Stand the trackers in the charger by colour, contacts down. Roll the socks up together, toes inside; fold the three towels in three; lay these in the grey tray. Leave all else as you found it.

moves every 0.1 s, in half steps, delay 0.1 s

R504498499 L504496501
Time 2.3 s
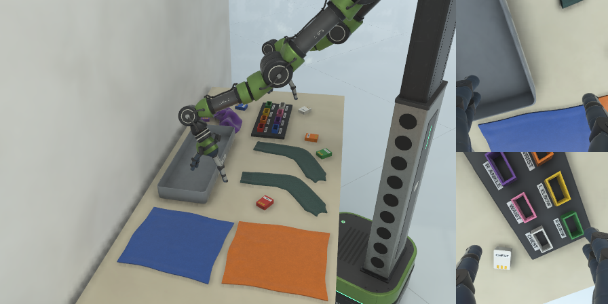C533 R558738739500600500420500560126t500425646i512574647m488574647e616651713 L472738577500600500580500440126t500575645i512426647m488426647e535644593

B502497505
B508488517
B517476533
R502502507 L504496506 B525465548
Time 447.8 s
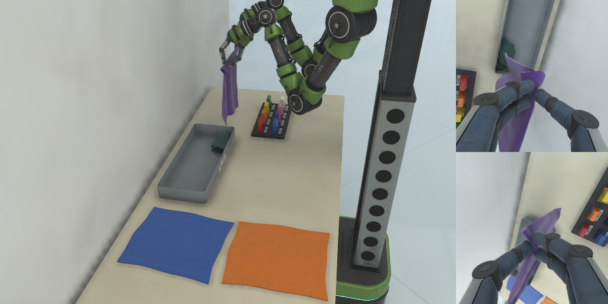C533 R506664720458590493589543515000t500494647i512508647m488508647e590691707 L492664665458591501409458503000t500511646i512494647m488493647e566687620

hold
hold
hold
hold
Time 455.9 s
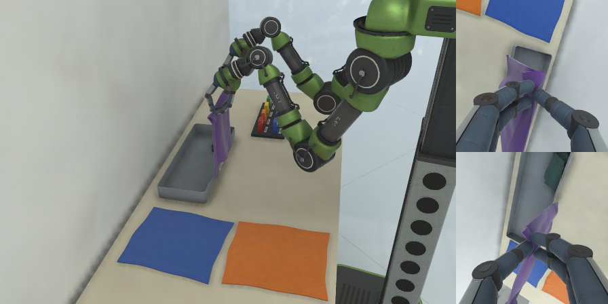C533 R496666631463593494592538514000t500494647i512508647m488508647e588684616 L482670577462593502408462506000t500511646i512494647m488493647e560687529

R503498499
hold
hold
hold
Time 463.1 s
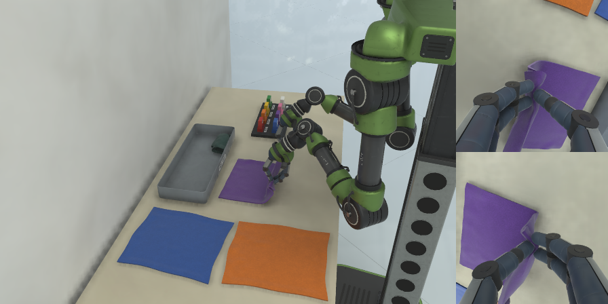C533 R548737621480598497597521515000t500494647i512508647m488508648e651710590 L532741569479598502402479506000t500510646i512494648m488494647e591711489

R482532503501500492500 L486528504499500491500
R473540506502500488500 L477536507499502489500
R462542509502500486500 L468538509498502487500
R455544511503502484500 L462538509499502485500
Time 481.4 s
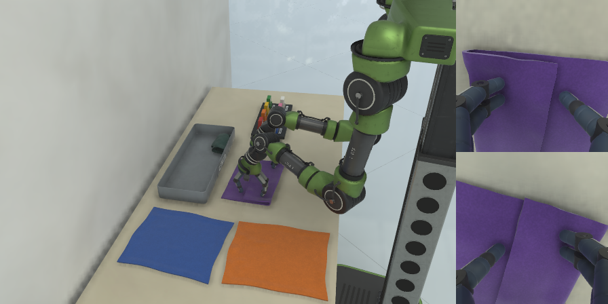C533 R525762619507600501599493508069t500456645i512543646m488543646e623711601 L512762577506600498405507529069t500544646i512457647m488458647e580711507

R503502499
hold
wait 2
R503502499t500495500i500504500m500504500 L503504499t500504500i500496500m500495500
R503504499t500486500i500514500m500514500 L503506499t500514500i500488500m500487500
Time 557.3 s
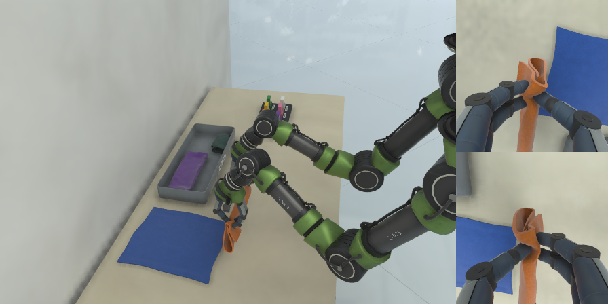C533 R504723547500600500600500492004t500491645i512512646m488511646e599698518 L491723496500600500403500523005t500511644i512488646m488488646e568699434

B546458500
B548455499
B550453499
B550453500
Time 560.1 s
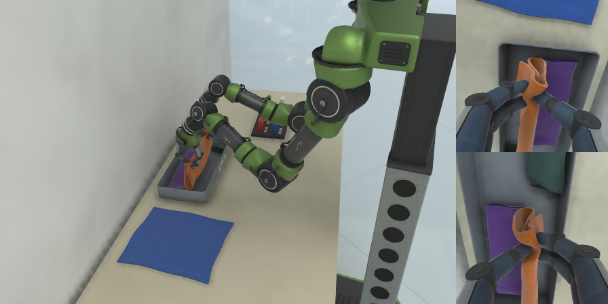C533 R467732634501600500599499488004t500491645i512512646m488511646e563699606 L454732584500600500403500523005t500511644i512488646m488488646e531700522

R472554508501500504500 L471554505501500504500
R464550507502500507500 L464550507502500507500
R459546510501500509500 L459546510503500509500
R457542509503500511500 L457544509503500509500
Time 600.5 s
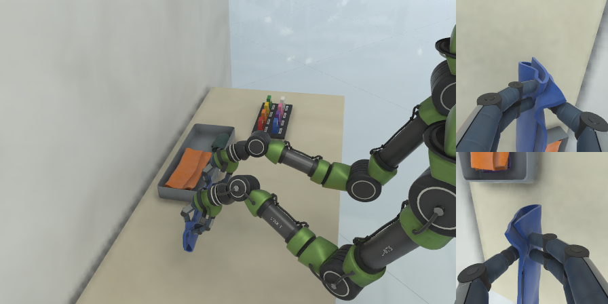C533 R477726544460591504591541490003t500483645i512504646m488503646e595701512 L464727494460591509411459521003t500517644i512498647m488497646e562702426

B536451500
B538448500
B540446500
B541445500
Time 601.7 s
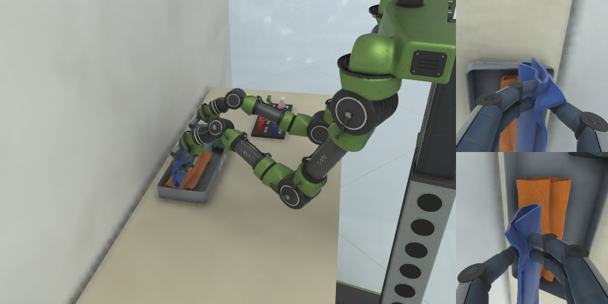C533 R460727625460591504591541490003t500483645i512504646m488503646e578701592 L447727575460591509411459521003t500517644i512498647m488497645e545702506

B517477500
B511484500
B506492500
hold
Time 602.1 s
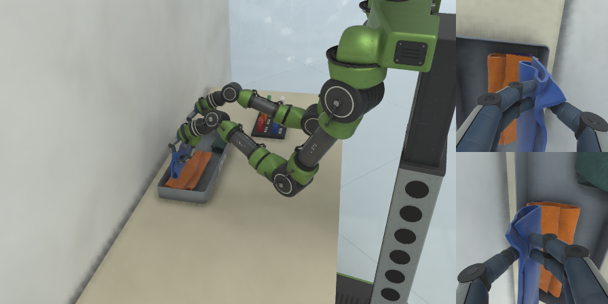C533 R457727638460591504591541490003t500483645i512504646m488503646e576701605 L444727587460591509411459521003t500517644i512498647m488497645e542702518

hold
hold
hold
hold
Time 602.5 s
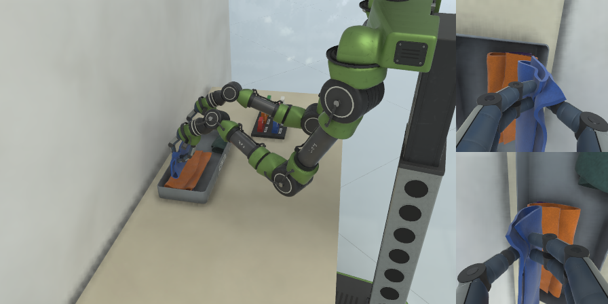C533 R457726637460591504591541490003t500483645i512504646m488503646e575701605 L444726587460591509411459521003t500517644i512498647m488497646e542702519

hold
hold
hold
hold
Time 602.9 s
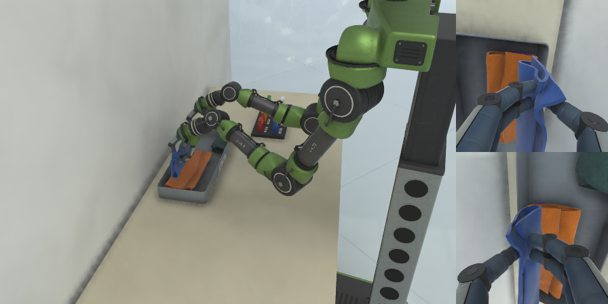C533 R457727638460591504591541490003t500483645i512504646m488503646e575701605 L444727588460591509411459521003t500517644i512498647m488497646e542702519

hold
hold
hold
R498500499 L498500499
R492504498500502500500 L492506498
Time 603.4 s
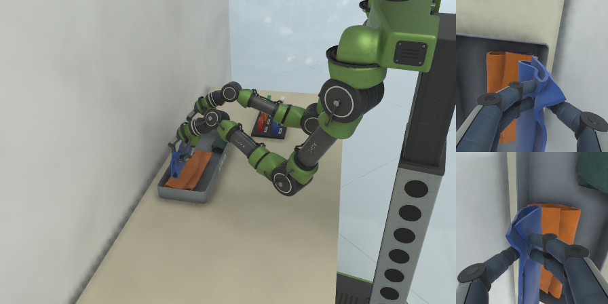C533 R457726638460591504591541490003t500483645i512504646m488503646e575701605 L444727588460591509411459521003t500517644i512498647m488497645e542702519

R484516497500504500500 L484516497
R478528497500506500500 L478528497
R477544499500506500500 L477544499
R484556499 L484554499
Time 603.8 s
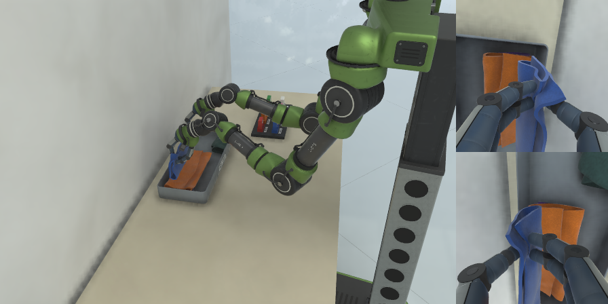C533 R454729638460591505591540489003t500483645i512504646m488503646e573700605 L442729588460591509411459521003t500517644i512498647m488497645e541702520

R496562499501502496500 L497562497499500496500
R509562497500500494500 L510562495499500491500
R521558494500500487500 L521558492498500487500
R530554491497500484500 L530554491497500484500
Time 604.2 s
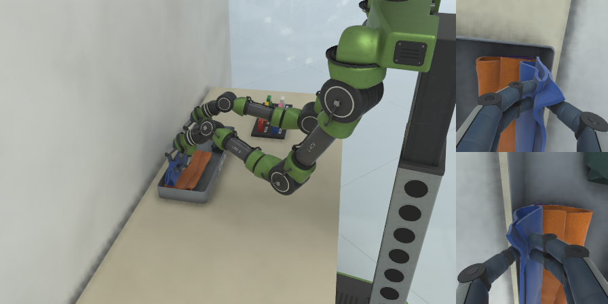C533 R452737638461592505591539487003t500483645i512504646m488503646e572699605 L440737588462592509410461521003t500517644i512498647m488497646e540701520

R535546490497500482500 L535548490495500482500
R535540490498500480500 L534540492495500482500
R532530491498500480500 L530530493495500482500
R527522494497500482500 L525522493497500484500
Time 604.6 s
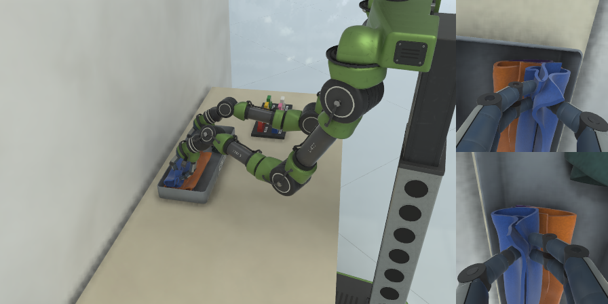C533 R457746637469595504594531487003t500484645i512504646m488503646e573700605 L444746586470595507407469522003t500517644i512497647m488497646e541702519

R518514495 L519512493497500489500
R514508496499500491500 L514508494499500491500
hold
Lt500490497
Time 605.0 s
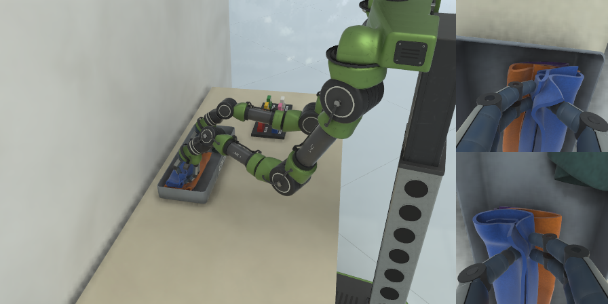C533 R461750636478598503597522486003t500484645i512504647m488503646e573700605 L449750585478598505405478522003t500517644i512497647m488497646e541702519

hold
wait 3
R503496499501500498500i500490495 L503496499499500497500
R504496499t500508497i500497497m500499498 L505494497t500495498i500503496m500501498
R505494497499500496500t500497499i500511499m500512500 L505494497499500496500t500503500i500489499m500488500
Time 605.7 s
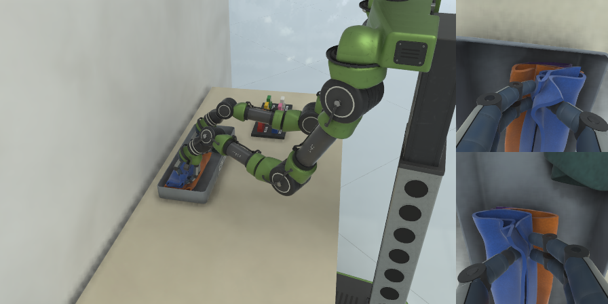C533 R462751636480598503597520487003t500484645i512504647m488503646e573700605 L449751585480598505405479522003t500517644i512497647m488497646e540702519

R507494498500500494500t500490501i500520500m500521501 L507496498500500494500t500509502i500479500m500479501
R507494498498500493500t500488501i500520500m500520500 L507496498498500493500t500511502i500479500m500480501
R508496496m500514500 L509496497498500493500
R509498497500500494500t500497500i500506500m500506500 Li500494500m500495500
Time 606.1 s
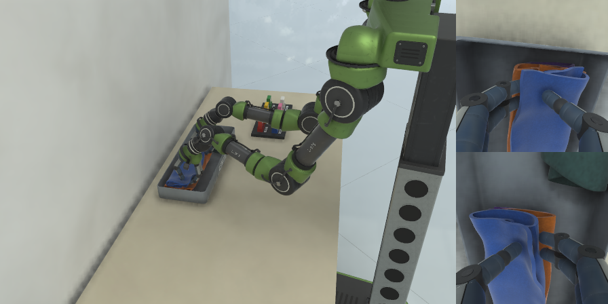C533 R462750635483598503598517487027t500476645i512520646m488520646e572699605 L450750585483598504404483522026t500523645i512480647m488480647e540701520

R508498496500500494500i500501500m500501500 L507498498499500496500t500501500
R507498498500500494500 L507498498500500494500
R507498498500500494500 L507498498498500493500
R505498497
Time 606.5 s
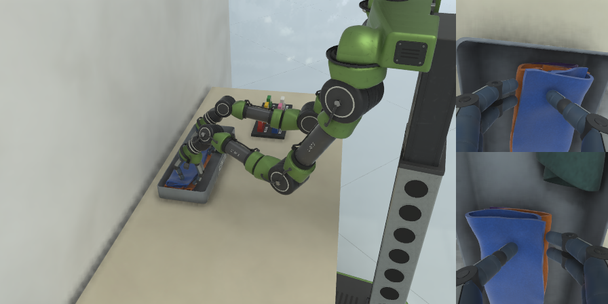C533 R464750635486599502598514486036t500473645i512526646m488526646e571699605 L451750585486599503404486523035t500527645i512474647m488474647e539701520

R505496497499500497500 L505496497
R505496497499500497500 L505496497501500498500
R507494498499500496500 L505494497499500496500
R509492497499498496500 L509494497499498496500
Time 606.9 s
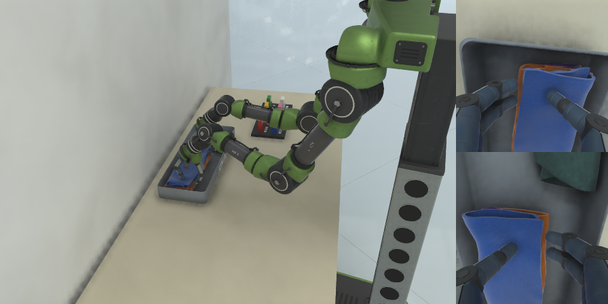C533 R464750635488599502598512486035t500473645i512526646m488526646e571699605 L452750585488599503403488523035t500527645i512474647m488474647e539701520

R514490496499498496500 L514490496500496494500
R519490493500498494500 L519488493500496494500
R523488493500498494500 L523486493498498493500
R526484492499496496500 L525484493499498496500
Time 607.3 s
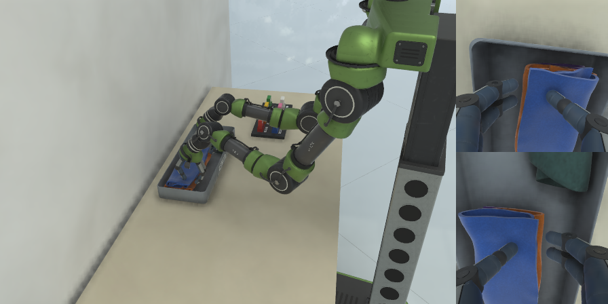C533 R466749634491600501599509487035t500473645i512525646m488525646e571699605 L453749584492600502403491521035t500527645i512474647m488475647e539701520

R528480492 L528482492499496497500
R527470494500496500500 L528472492499496502500
R525460493501498504500 L525462493501498504500
R523448495501498509500 L523448495501498509500
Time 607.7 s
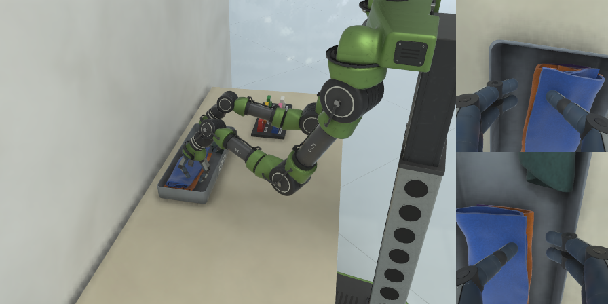C533 R470746633493600501599507489035t500473645i512525646m488525646e574700604 L457746583493600502402493519035t500527645i512474647m488475647e541702519

R523438495500496513500 L523438495502496513500
R521440494500496515500 L521440494502496513500
R516446495500498513500 L518446495502498513500
R512464495501500509500 L511464497
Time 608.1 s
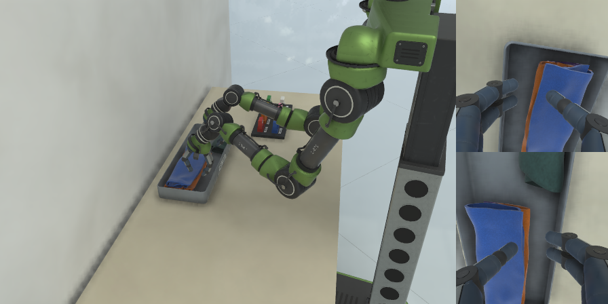C533 R473737633486599501599514491035t500473645i512525646m488525646e579703603 L461737582487599502403487518035t500527645i512474647m488475647e545704517

hold
L503492499
hold
hold
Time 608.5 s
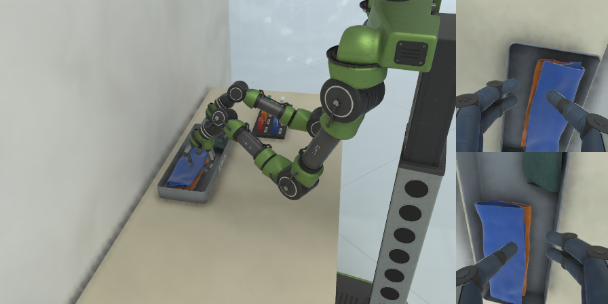C533 R475732632483598502598517491035t500473645i512525646m488525646e581704603 L462733582483599503403483517035t500527645i512474647m488475647e546704517

hold
R507494498500498500500t500491500i500509500m500509500 L506494496t500508500i500492500m500492500
R511490497t500483500i500517500m500518500 L511490493501498503500t500517500i500483500m500483500
R523478495499496502500m500516500 L520478490m500484500
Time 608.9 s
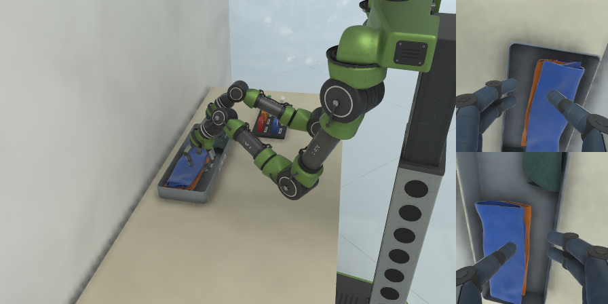C533 R475732632483598502598517491044t500469645i512529646m488529646e581704603 L462732582483599503403483517043t500531646i512471647m488471647e546704517

R535468490501496504500m500510500 L532466485501498504500t500510500
R550454487500494506500t500496500 L549454478500496506500
R564446483500492506500i500502500 L564448470500496506500
R576444480500490506500 L572444466502496507500
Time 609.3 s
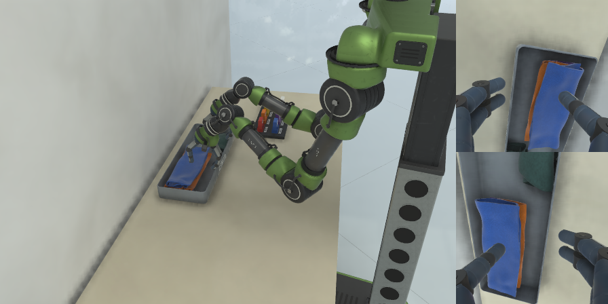C533 R481727631480598501598520494069t500456645i512542646m488542646e584705602 L468727579480598503403480516069t500544646i512458647m488458647e549706515

R582446480500490506500 L577448464500496506500
R582452480501490504500 L577454464501494504500
R580460480501490504500 L577460464501494504500
R573468482499492504500 L569466468
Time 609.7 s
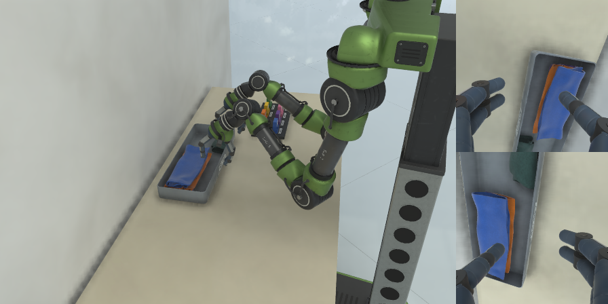C533 R493718628476597500597524500070t500456645i512543646m488542646e594709600 L480718574477597503404476513069t500544646i512458647m488458647e556708510

R566474484499494502500 L562474470499496502500
R557478485499494502500 L554480475499498502500
R548484488 L547484479499498502500
R539488489500496500500 L537488483
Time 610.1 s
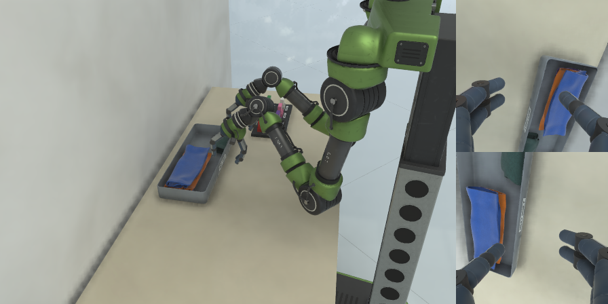C533 R504714625475597499597526503070t500456645i512543646m488542646e601710597 L490714569475597503404475511069t500544646i512458647m488458647e561710505

R530492491 L530490486
R521492492500498500500 L520494490500498500500
R514496494 L515496492
hold
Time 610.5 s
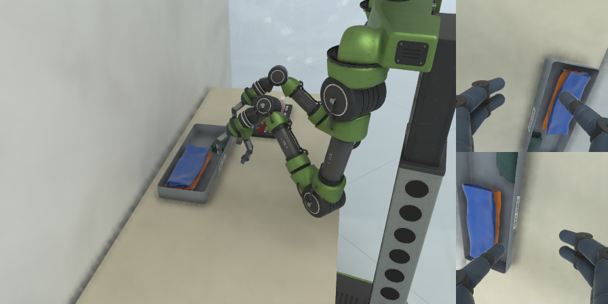C533 R509713624474597499597526505070t500456645i512543646m488542646e605711596 L494713567474597503404474510069t500544646i512458647m488458647e564711502

hold
R503498499
hold
hold
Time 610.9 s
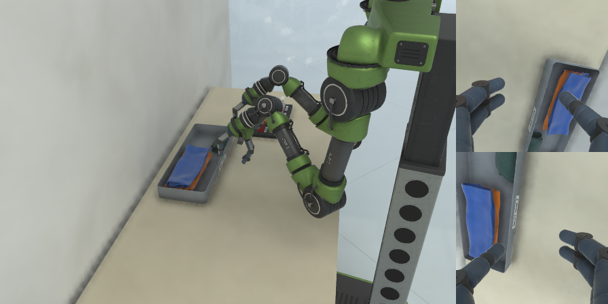C533 R509713624474597499597526505070t500456645i512543646m488542646e606711595 L495713567474597503404474510069t500544646i512458647m488458647e564711502

hold
hold
hold
hold
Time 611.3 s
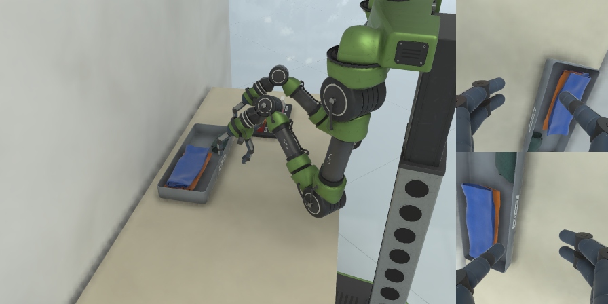C533 R509713624474597499597526505070t500456645i512543646m488542646e606711595 L495713567474597503404474510069t500544646i512458647m488458647e564711502

hold
hold
hold
hold
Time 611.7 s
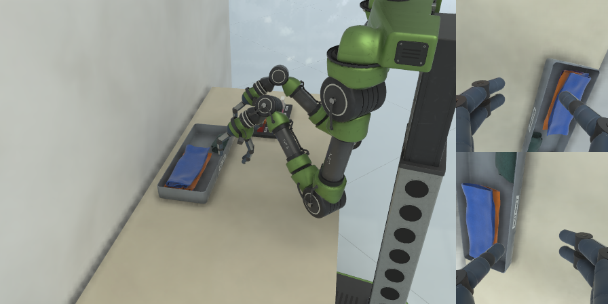C533 R509713624474597499597526505070t500456645i512543646m488542646e606711595 L495713567474597503404474510069t500544646i512458647m488458647e564711502

done
